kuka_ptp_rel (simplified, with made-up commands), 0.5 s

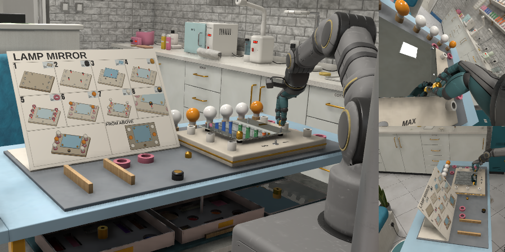R joints 38 53 9 58 -11 32 6, 597 -340 925, 0 0 -100, 83 -55 0, 10, tips 13 26 104, 20 49 106, 5 49 105. Torso joints 537. Base. Camera -365 647 1234, 80 -55 -24, -56 -83 4

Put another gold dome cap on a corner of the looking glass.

PTP_REL {A1 -0.28, A2 1.16, A3 -0.31, A4 0.03, A5 -0.11, A6 -1.20, A7 0.27}
GRIP(0.0)
